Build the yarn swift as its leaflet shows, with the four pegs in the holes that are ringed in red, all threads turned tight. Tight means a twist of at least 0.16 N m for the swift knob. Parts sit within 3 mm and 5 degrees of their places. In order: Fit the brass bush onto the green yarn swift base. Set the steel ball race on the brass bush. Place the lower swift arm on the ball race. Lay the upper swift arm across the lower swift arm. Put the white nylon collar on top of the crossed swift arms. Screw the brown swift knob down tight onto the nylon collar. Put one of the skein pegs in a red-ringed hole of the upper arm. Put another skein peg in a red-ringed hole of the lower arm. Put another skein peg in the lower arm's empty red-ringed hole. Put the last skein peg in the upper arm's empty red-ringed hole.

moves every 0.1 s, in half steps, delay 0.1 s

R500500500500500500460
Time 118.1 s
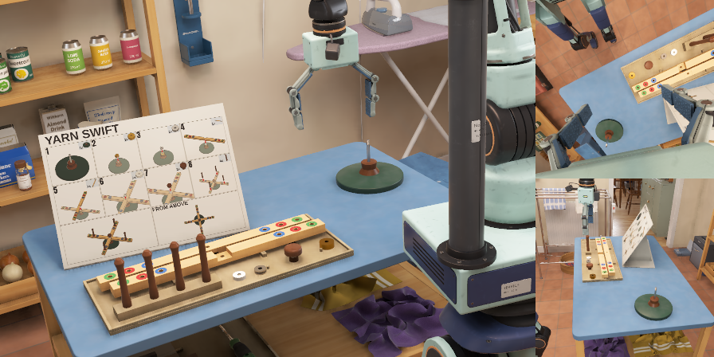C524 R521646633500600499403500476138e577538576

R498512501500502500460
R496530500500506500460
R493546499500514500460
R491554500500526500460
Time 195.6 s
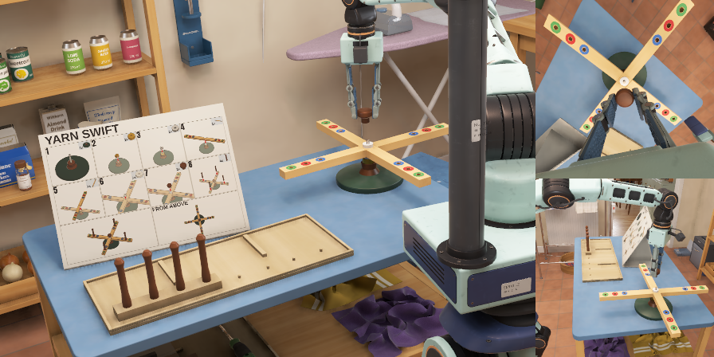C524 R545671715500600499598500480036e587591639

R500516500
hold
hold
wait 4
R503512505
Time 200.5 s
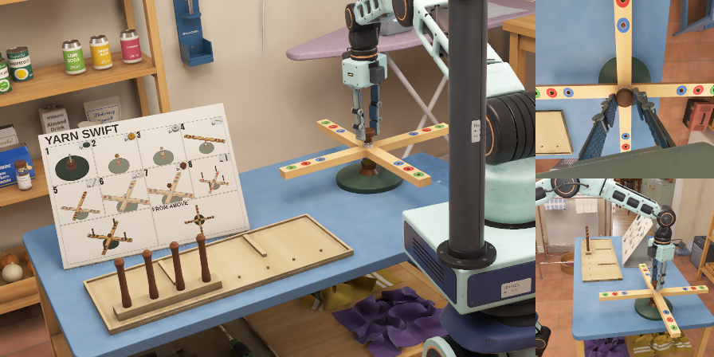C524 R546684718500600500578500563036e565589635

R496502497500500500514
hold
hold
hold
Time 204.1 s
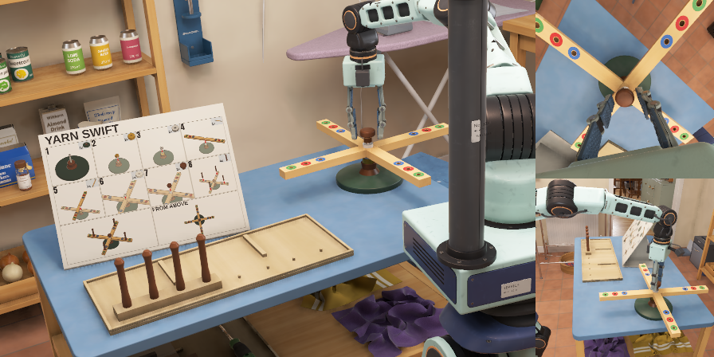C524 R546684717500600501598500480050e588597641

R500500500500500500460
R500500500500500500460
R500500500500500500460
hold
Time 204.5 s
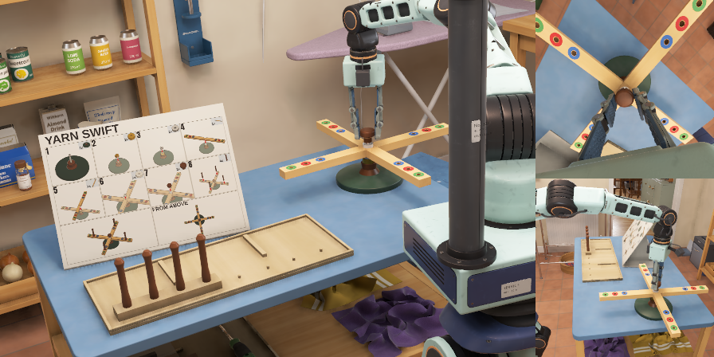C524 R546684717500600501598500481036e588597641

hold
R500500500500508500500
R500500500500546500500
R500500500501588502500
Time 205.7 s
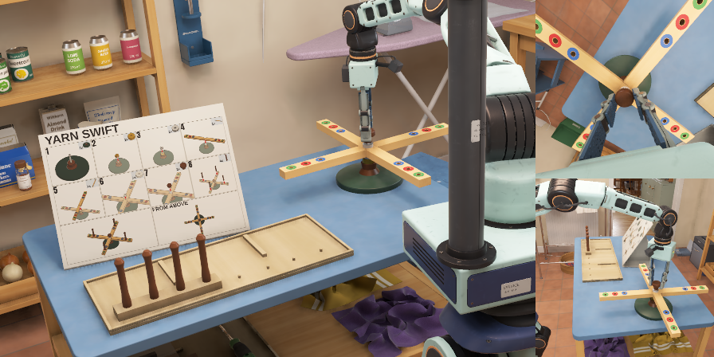C524 R546684718500600500469500405036e582594640

R500500496500612500500
R500500496500612500500e490492493
R500500496500610500500
R499500494500610500500
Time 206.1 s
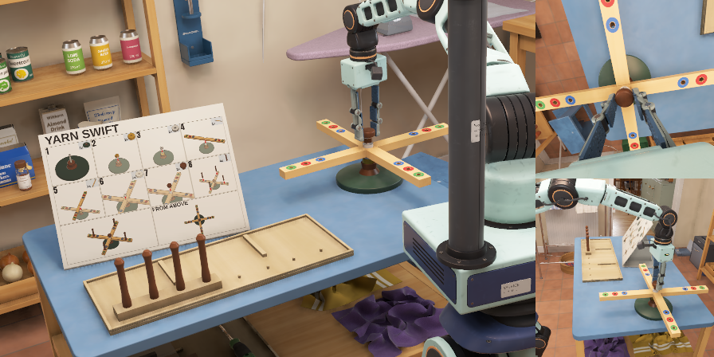C524 R546684718500600500414500450036e579592639

R499500494500612500500
R499500494501612502500
R497500495499610503500
R497500495499610503500
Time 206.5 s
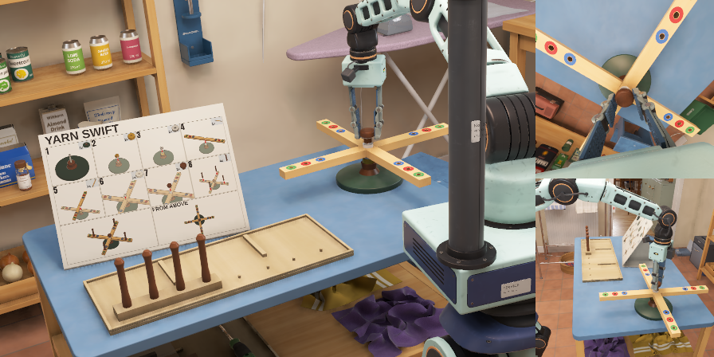C524 R546684718501600501405501530036e575590638

R497500495499610503500
R496500495501610502500
R496500495501610502500e489492494
R496500495501610502500
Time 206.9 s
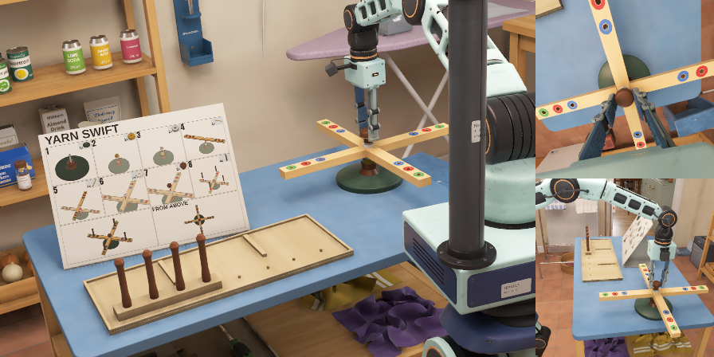C524 R546685718501600500467501595036e571590637

R496500495501612502500
R494500496503610501500
R494500496503610501500
R495500498500602500500
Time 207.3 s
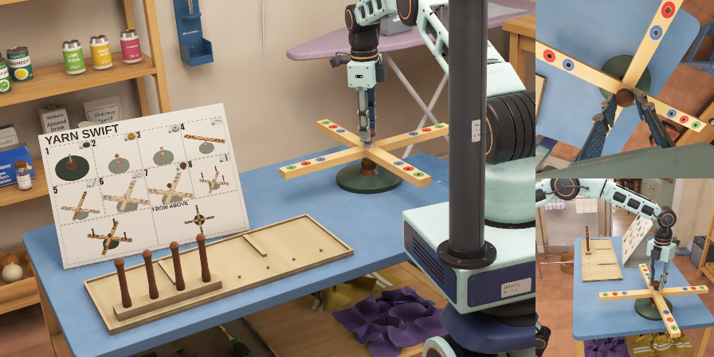C524 R547685718500600500549500587036e568589636

R495500498500564500500
hold
hold
hold
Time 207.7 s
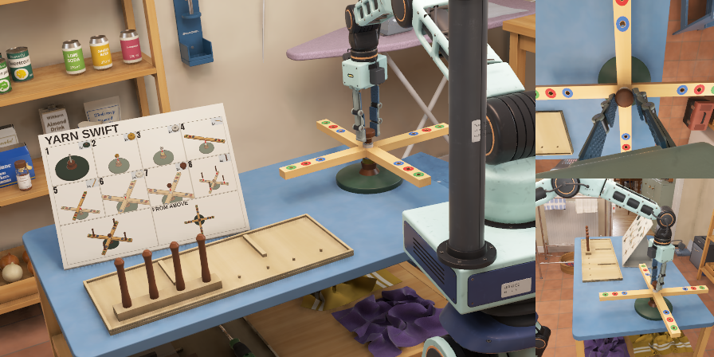C524 R546685717500600500578500562036e565589635

R495500498500500500514
hold
hold
hold
R503500501500474500500
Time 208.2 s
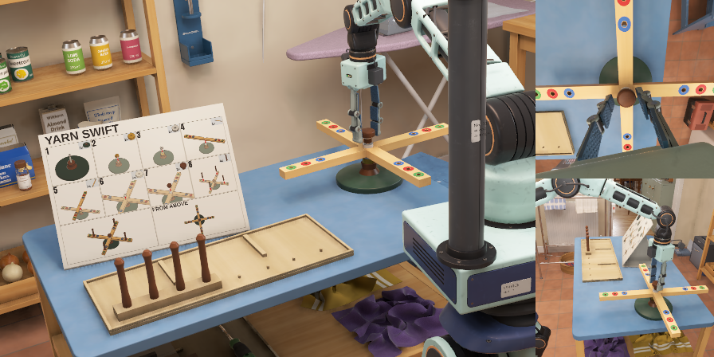C524 R546685717500600500578500562050e564589635

R501500502500430500500
R500500500500398500500
R500500500499390498500e527502505
R502500499499390498500
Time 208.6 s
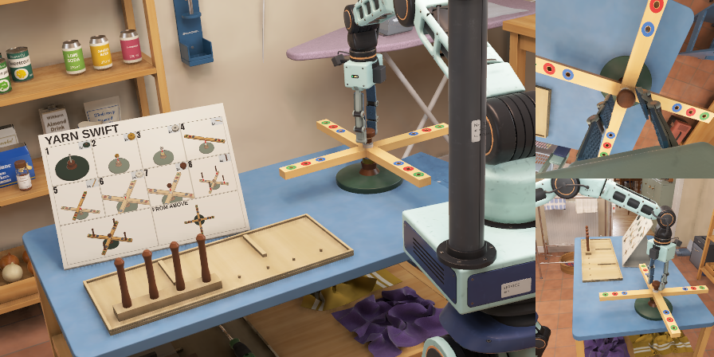C524 R546685717500600500553500585050e567589636

R503500501500390500500
R500500500500392500500
R500498500500390500500
R500500500499390498500
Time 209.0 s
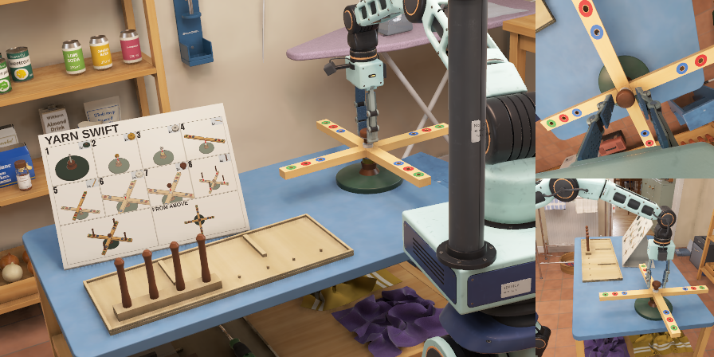C524 R546684717500600500463500593050e572589637

R500502500499390498500
R500500500497388499500
R500500500497390499500
R500500500500390500500
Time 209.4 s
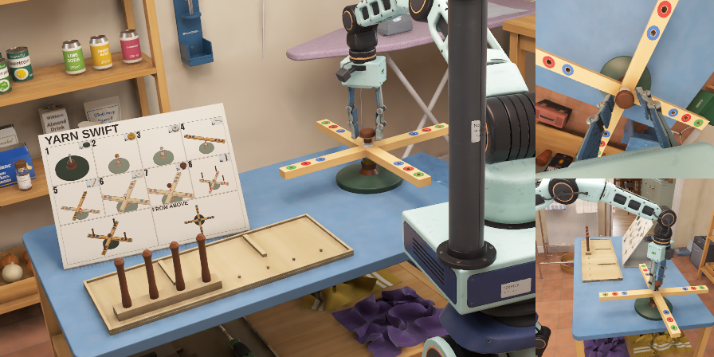C524 R546685717501600500410501544050e575590638

R500502500500390500500
R500500500500392500500
R500500500499392498500e520510506
R500500500499390498500
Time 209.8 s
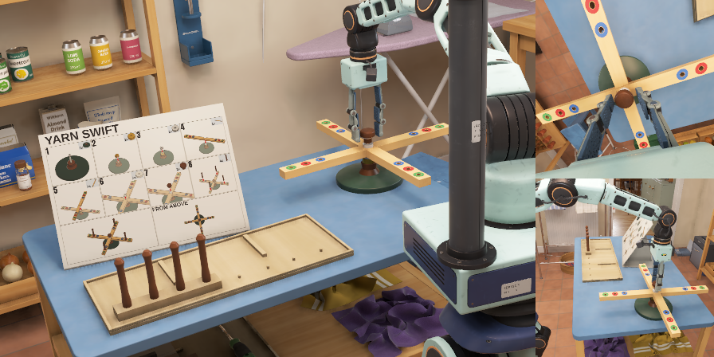C524 R546685717500600500411501455050e578591639

R500500500499388498500
R500500500500388500500
R500500500500390500500
R500500500499392498500
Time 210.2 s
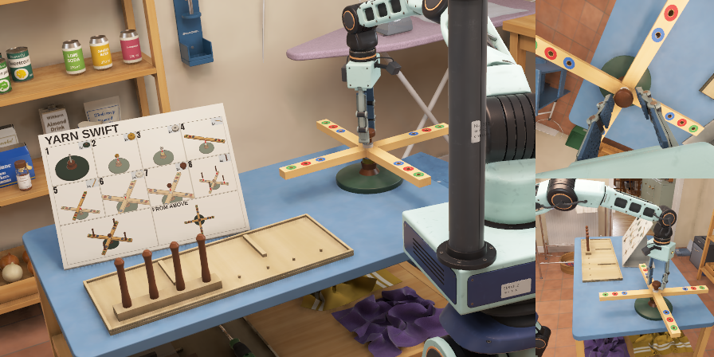C524 R546684717500600501474501403050e582593640

R497502499499388498500
R500500500499390498500
R503500501499390498500e519516507
R500500500500390500500
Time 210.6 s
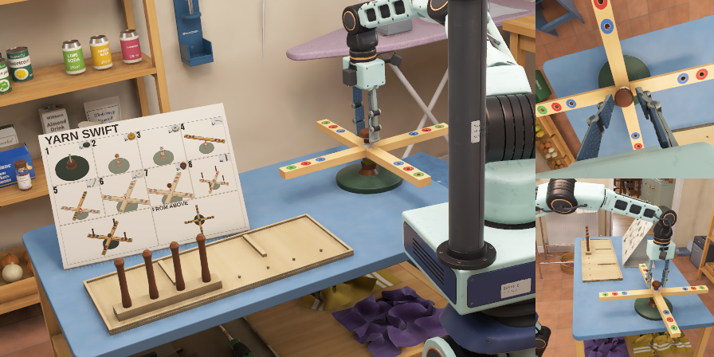C524 R546684717501600501553500415050e585595640

R500502500498388501500
R500500500499414498500
R500500500499458498500
R500498500500490500500
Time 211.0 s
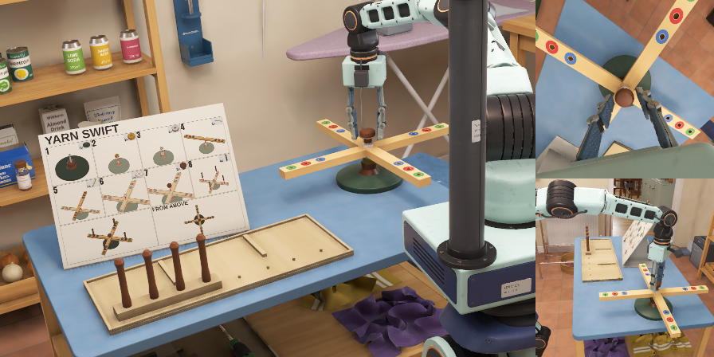C524 R546685717500600500597500476050e587598641

R500500500
hold
hold
R500500500500500500460
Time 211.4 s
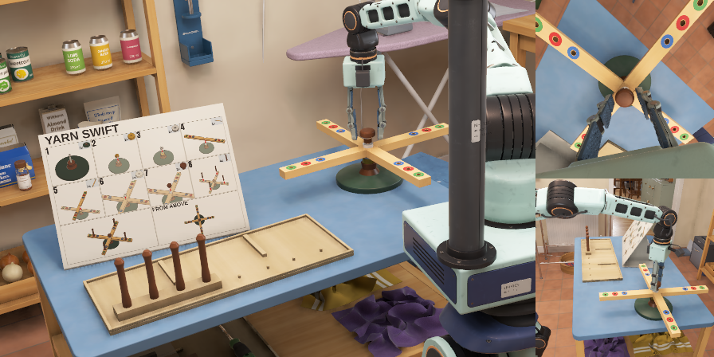C524 R546685717500600500598500481050e588598642

R500500500500500500460
R500500500500500500460
R500500500500500500462
hold
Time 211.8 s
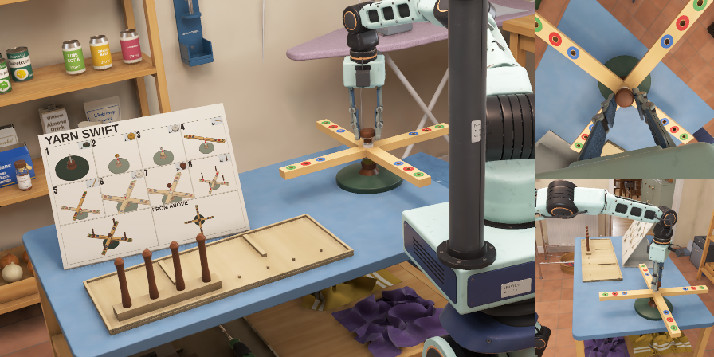C524 R546685717500600500598500481036e588598641

hold
R500500500500526500500
R500500500501570502500
R500500500501600502500
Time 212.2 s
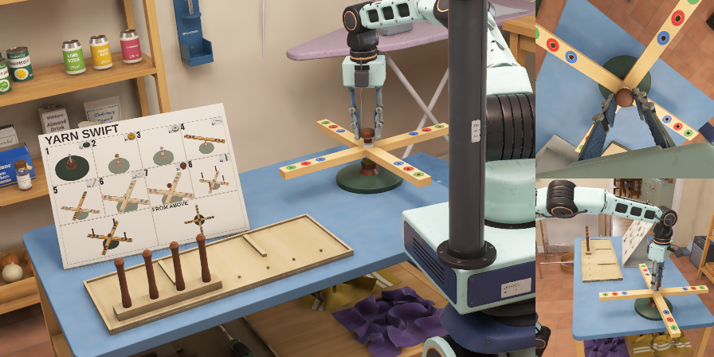C524 R546685717500600500594500466036e587598641

R500500500501608502500
R500500500501610502500
R500500500501612502500e492492497
R502500499502612499500
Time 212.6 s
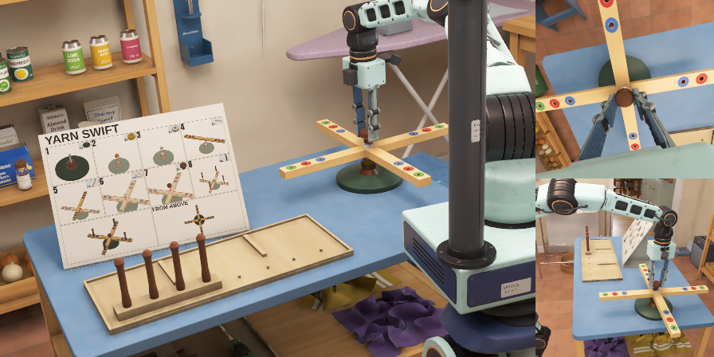C524 R546685717500600500540500409036e584595641

R501500497502612499500
R501500497503610501500
R501500497503610501500
R503500496500610500500
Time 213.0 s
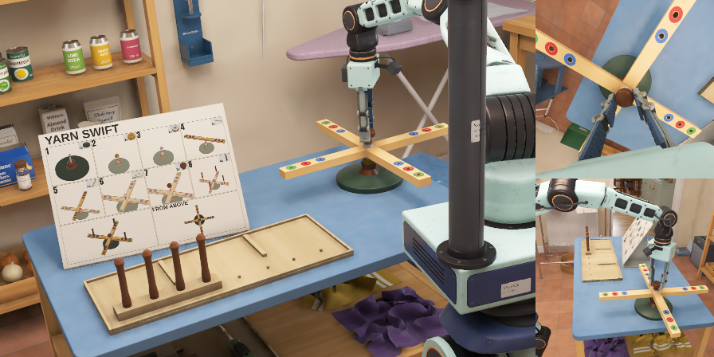C524 R546685718500600501459500409036e582594640

R500500496500610500500e488492497
R500500496500612500500
R500500496500612500500
R499500494498610501500
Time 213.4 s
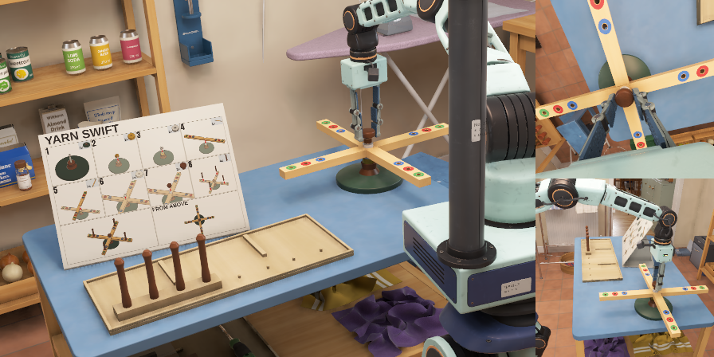C524 R546685718500600501405501469036e579592639

R499500494498610501500
R499500494500610500500
R497500495501612502500
R497500495501610502500
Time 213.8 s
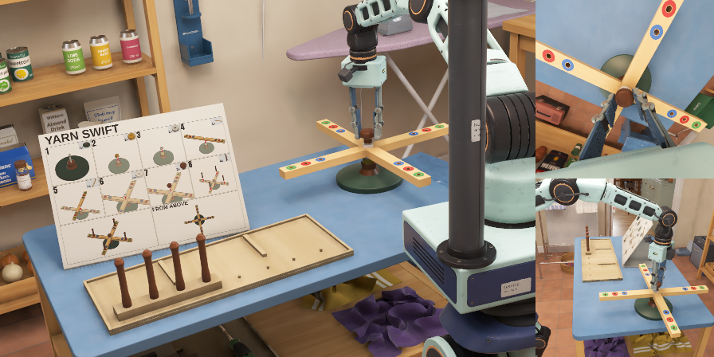C524 R546685718501600500408501540036e574591638

R496500495501610502500e491496495
R496500495501610502500
R496500495502610504500
R496500495502612504500
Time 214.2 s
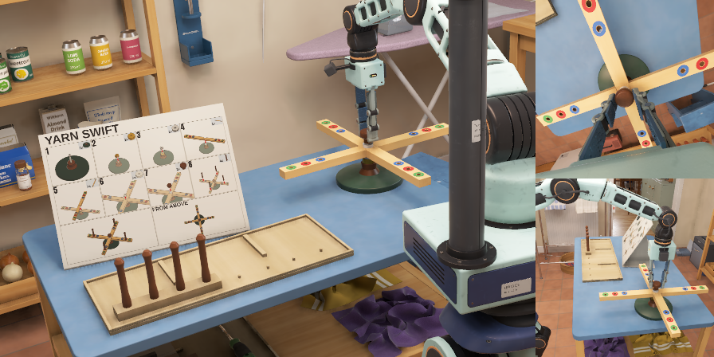C524 R547685718501600500477501597036e571591637

R494500496501612502500
R494500496501610502500
R495500498503610501500
R495500498502584499500
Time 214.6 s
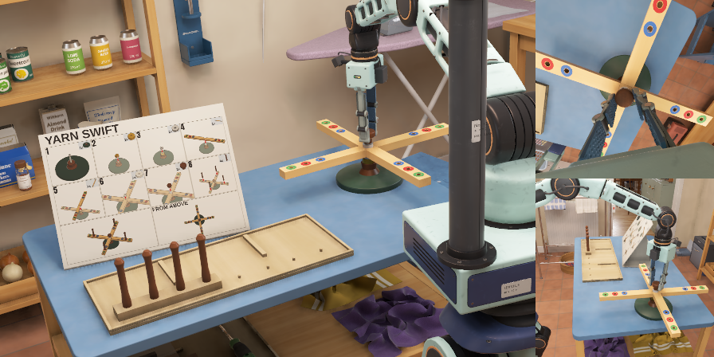C524 R547685717500600500557500582036e568589636

R495500498500542500500
hold
hold
R495500498500498500514
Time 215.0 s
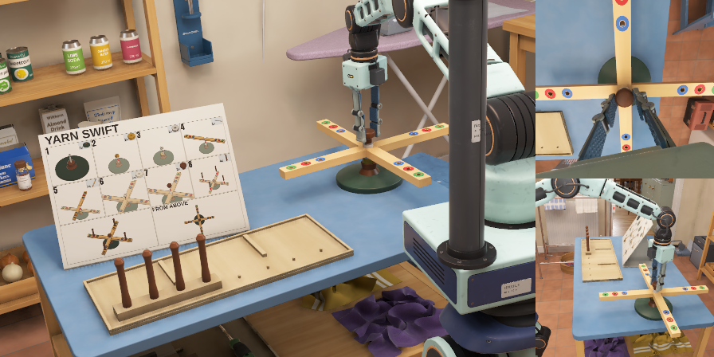C524 R546685717500600500578500562036e565589635

hold
hold
R500500500
R501500502500492500500
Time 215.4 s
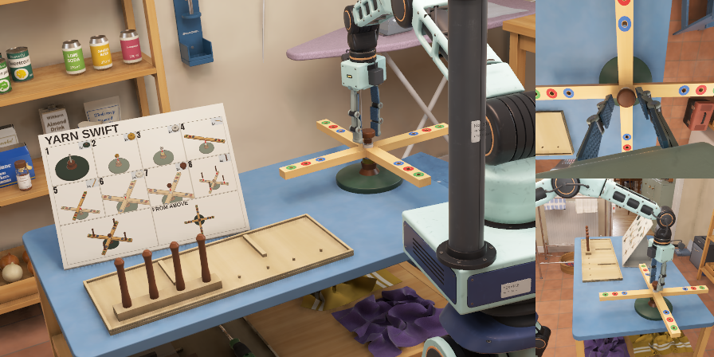C524 R546685717500600500578500562050e565589635

R501500502500454500500
R500500500500412500500
R502500499500392500500
R502500499499390498500
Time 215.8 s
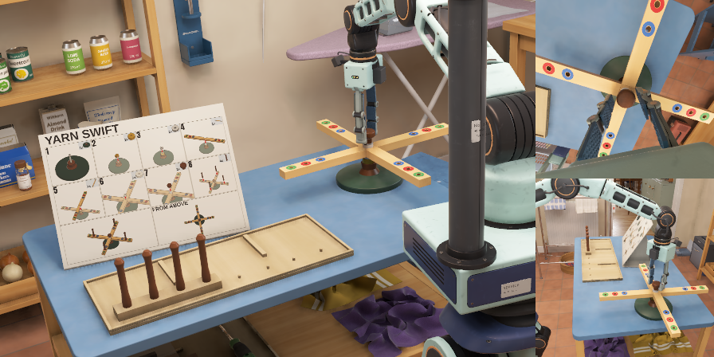C524 R546685717500600500544500590050e567589636

R500500500499388498500
R500500500500390500500e525502506
R500500500500392500500
R503500501500390500500
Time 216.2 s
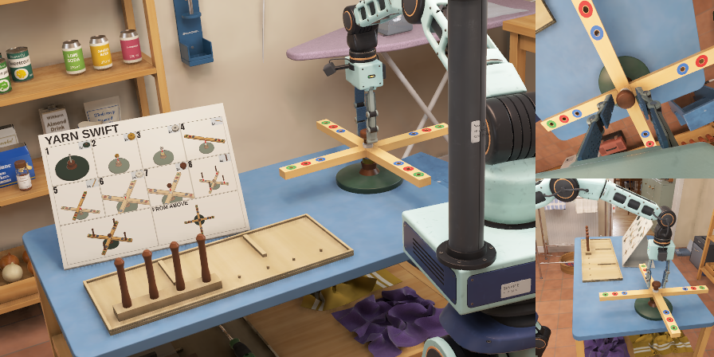C524 R546685717500600500463500593050e571590637

R500500500499390498500
R500500500499390498500
R500500500499390498500
R500500500500390500500
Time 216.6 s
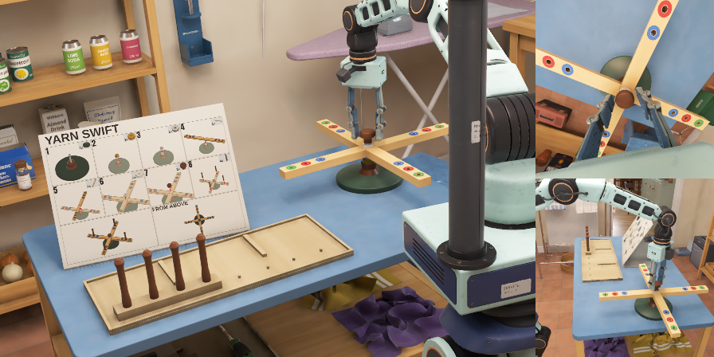C524 R546685717501600500407501535050e574590638

R500500500500388500500
R500500500499390498500e521510508
R500502500499392498500
R500502500499392498500
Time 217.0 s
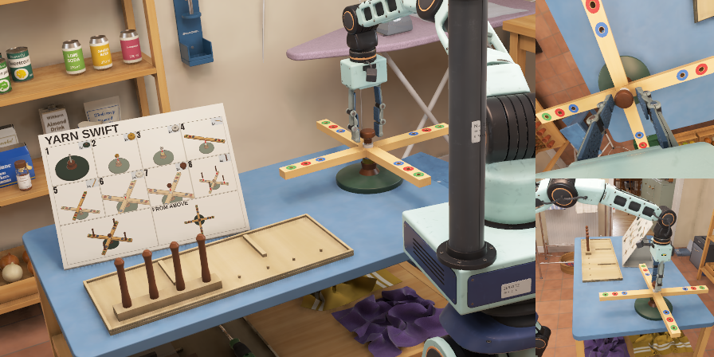C524 R546685717501600501411501454050e578591639

R500500500499390498500
R500500500499390498500
R500500500499390498500
R502500499497390499500
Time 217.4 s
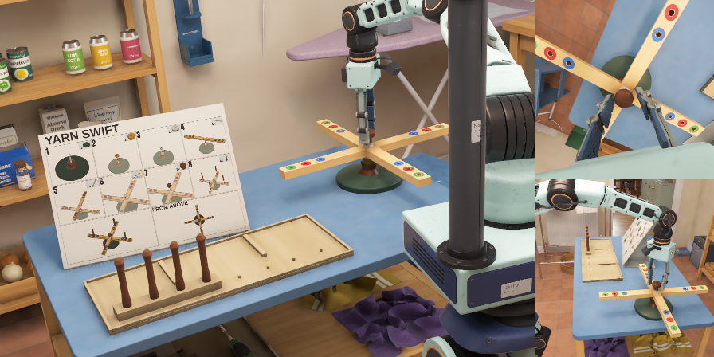C524 R546685717501600501464501407050e582593640

R500500500498390501500
R500500500500390500500e520512506
R500500500500390500500
R500502500499390498500
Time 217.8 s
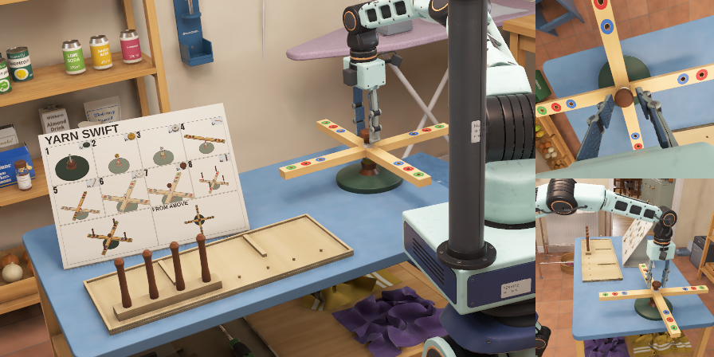C524 R546685717500600500554500416050e585595641

R501500502499390498500
R500500500500396500500
R500500500500438500500
R500500500500476500500
